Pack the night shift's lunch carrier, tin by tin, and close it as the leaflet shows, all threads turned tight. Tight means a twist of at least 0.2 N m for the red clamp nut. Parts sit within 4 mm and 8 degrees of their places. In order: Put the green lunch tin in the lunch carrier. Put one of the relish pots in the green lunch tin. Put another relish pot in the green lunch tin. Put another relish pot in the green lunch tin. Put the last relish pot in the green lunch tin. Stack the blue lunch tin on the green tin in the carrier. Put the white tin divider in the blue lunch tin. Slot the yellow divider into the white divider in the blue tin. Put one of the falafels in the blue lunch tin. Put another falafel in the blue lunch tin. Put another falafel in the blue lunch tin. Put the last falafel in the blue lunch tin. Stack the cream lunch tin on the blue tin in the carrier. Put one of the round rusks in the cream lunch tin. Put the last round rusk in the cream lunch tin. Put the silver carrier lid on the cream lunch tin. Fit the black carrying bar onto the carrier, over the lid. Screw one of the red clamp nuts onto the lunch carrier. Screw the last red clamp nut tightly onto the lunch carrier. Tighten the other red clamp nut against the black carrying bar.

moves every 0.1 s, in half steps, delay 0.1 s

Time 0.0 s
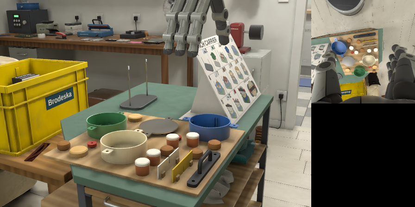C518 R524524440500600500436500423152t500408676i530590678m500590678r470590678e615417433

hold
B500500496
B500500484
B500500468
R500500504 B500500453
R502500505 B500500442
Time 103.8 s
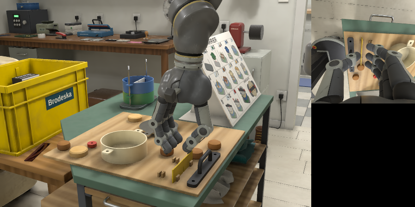C518 R510580430491600505413490548014t500481676i530517678m500518678r470517678e568430447

R499538502
R502544501
R500538500
R500526500
R500512500
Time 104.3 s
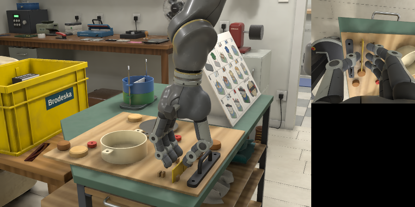C518 R510590431492600504413491548014t500481676i530517678m500518678r470517678e562436445

hold
hold
Rt500505500i500495500m500495500r500496500
Rm500494500r500495500
Rt500505500i500494500r500495500
Rt500505500i500494500m500494500r500495500
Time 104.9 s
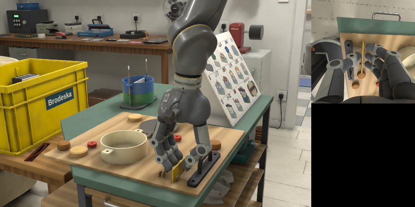C518 R510591431492600504413491548006t500484676i530513678m500514679r470514678e562436445

Rt500505500i500494500m500494500r500495500
Rt500505500r500495500
Rt500502499i500499499m500498499r500499499
Rt500506497i500497498m500497498r500498499
Rt500510495i500496497m500496497r500497498
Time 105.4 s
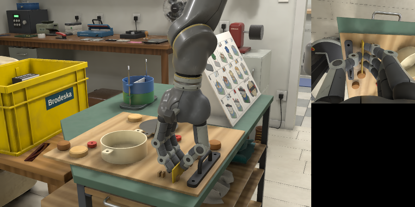C518 R510591431492600504413491548000t500487677i530509679m500510679r470510678e562436445

Ri500495498r500496498
Rt500510496i500494498m500494498r500495498
Rt500510496
hold
hold
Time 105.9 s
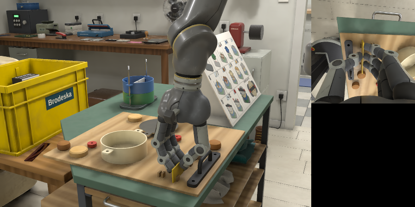C518 R510591431492600504413491548000t500488676i530509678m500509678r470510678e562436445

R499492502
R499480502
R501462503
R501452509500498500500
R496456528500490500500
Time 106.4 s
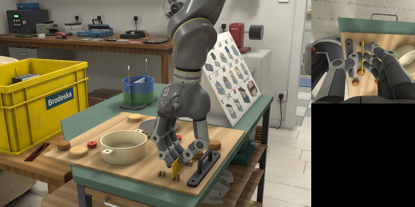C518 R510585431491600504413490548000t500488676i530509678m500509678r470510678e566431447

R491466554501482498500
R486468584501474498500
R482466606500468500500
R481464619500464500500
R480464623500462500500
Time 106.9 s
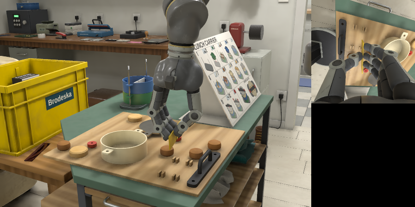C518 R507575452491600502404490527000t500488676i530509678m500509678r470510678e569424467

R478464622500462500500
R478462622501462498500
R477462624501460498500
R479462626500460500500
R479462626500460500500
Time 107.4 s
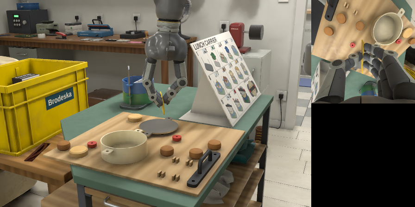C518 R501564486491600499401491490000t500488676i530509678m500509678r470510678e575422491

R478462628500460500500
R479462626500460500500
R479462626500460500500
R478462628502460501500
R478464628502460501500
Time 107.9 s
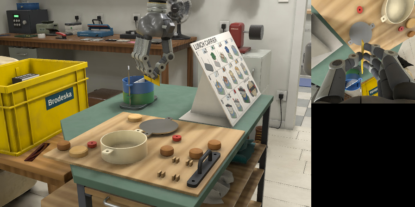C518 R495553521492600495412490454000t500488676i530509678m500509678r470510678e579426510

R477466626500458500500
R479470626500460500500
R479484626500460500500
R477500626502460501500
R477530619502462501500
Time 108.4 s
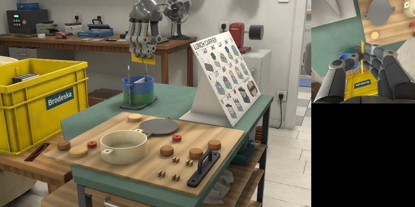C518 R489546556494599492436490424000t500488676i530509678m500509678r470510678e576441528

R481556608502466501500
R486570584502474501500
R490572556502482501500
R493552525501490503500
R495528507
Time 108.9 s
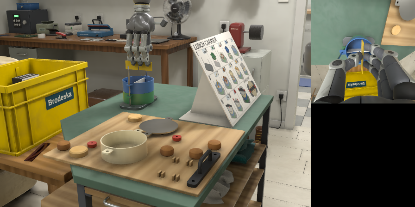C518 R485562580497599490457490410000t500488676i530509678m500509678r470510678e568462539

R498510499
hold
hold
R500500500
hold
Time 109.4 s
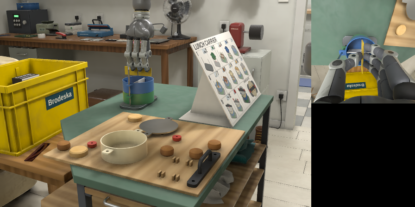C518 R485564580496599491458490410000t500488676i530509678m500509678r470510678e568462539

hold
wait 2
R500510500498502499500
R498522499494504500500
R498526499
R500520500
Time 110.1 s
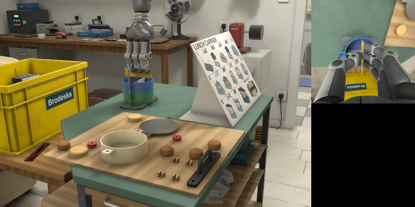C518 R484567580496599488456488411000t500488676i530509678m500509678r470510678e567466540

R500514500
R500512500
R500512500
R501512498
R500520500
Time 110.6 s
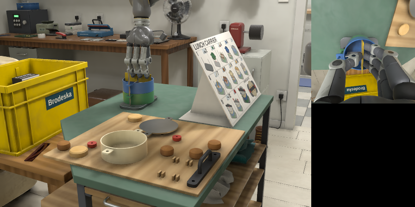C518 R484571580495599488456487411000t500488676i530509678m500509678r470510678e567468541

R500528500
R500526500
R500516500
R500508500
hold
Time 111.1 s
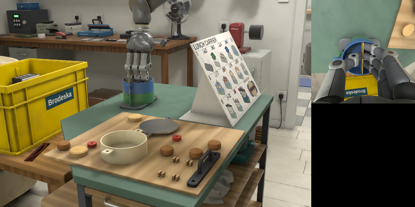C518 R484577580495599488456487411000t500488676i530509678m500509678r470510678e566471542

hold
hold
R500498500t500505498i500498499m500497499r500498499
R500496500t500499500i500499500m500499500r500499500
Rt500498500i500502500m500502500r500502500
R500496500t500497500i500503500m500503500r500503500
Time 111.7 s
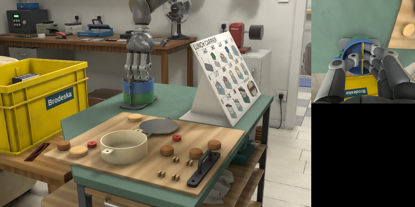C518 R484577580495599488456487411001t500486676i530509678m500510679r470511678e566470541

Rt500497500i500504500m500504500r500504500
Rt500495500i500506500m500506500r500505500
Rt500497500
hold
hold
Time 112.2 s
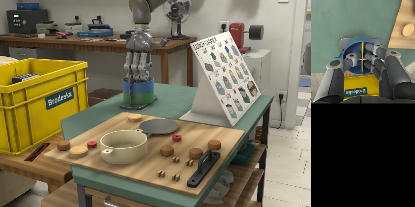C518 R484576580495599488456487411011t500482676i530516678m500516679r470516678e566470541

R503492499
R503482499
R500456500
R498432499
R500422500
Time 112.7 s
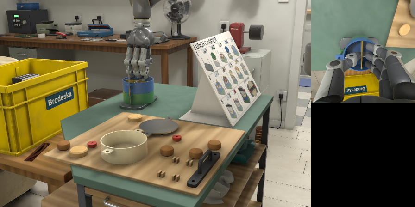C518 R484567580495599488456487411012t500482676i530516678m500517679r470516678e568465540

R500428500
R500450500
R500474500
R500490500
hold
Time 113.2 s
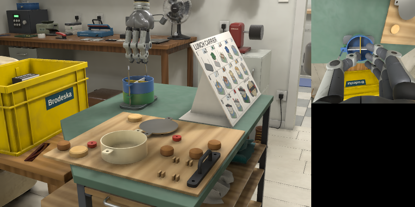C518 R484556580495599488456487411012t500482676i530516678m500517679r470516678e569460538

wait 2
Rt500496501i500506502m500504501r500506502
Rt500479506i500530506m500521505r500524505
Rt500457507i500560503m500547506r500573500
Rt500439502i500585488m500562500r500583490
Rt500442495i500572481m500551495r500576479
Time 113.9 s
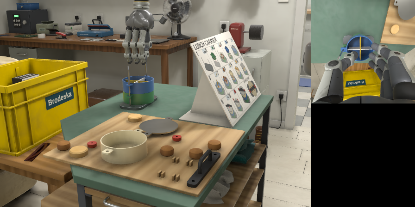C518 R484556580495599488456487411066t500457683i530555685m500546685r470559685e569460538

Rt500459492i500552475m500533493r500546476
Rt500479493
Rt500491496i500514489r500511490
hold
R501496498
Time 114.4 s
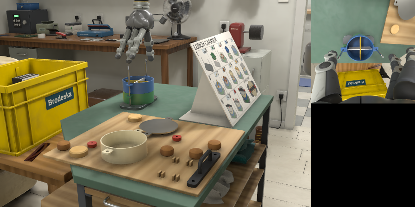C518 R484556580495599488456487411152t500409676i530623659m500590679r470618663e569460538

R501486492
R503482474t500508500m500492500
R509486448499502497500t500512500m500489499
R513492419500502496500t500512500m500490499r500506495
R516496395500502494500t500510499m500490499
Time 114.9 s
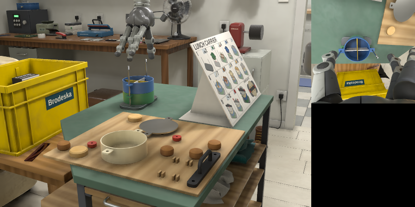C518 R486553572496599488455488412141t500416676i530625657m500580679r470619662e571451534

R519498381500502494500t500508500m500489500
R521500375500502494500t500507500m500488500
R521500375500504494500t500506500m500488500
R519498375500504494500t500506500m500488500
R520498373498502493500t500507500m500488500
